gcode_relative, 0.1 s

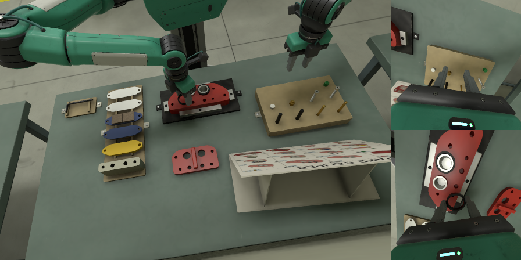R 443 -117 898, 1 0 -100, 92 39 0, 47. L 486 265 956, 0 0 -100, 5 100 0, 41. Base. Camera 918 -126 1541, -46 2 -89, 25 96 -11

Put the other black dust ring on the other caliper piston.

T1 G91 G1 X-13.8 Y8.3 Z-3.5 A0.0 B0.0 C0.0 S34.7
T2 G91 G1 X1.0 Y4.6 Z-2.8 A0.1 B-0.1 C-1.0 S40.8
